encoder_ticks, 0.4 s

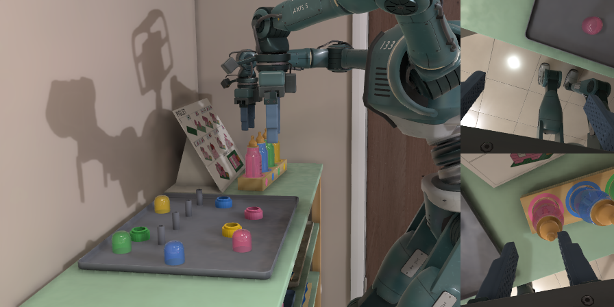R joints 93 67 -91 86 -89 91 -145, 483 -427 208, 1 0 -100, -27 -96 0, 45. L joints -31 123 39 121 116 -79 48, 366 273 294, 0 0 -100, 0 -100 0, 110. Torso joints 389. Base. Camera 309 1414 468, 12 -97 -19, -99 -12 -3
3103,2806,1008,3024,1031,3081,398,45,1699,3449,2494,3428,3370,1151,2596,110,389,0,0,2048

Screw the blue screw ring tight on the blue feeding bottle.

3055,2690,1010,3040,1015,3037,397,45,1699,3450,2494,3427,3370,1151,2596,110,389,0,0,2048
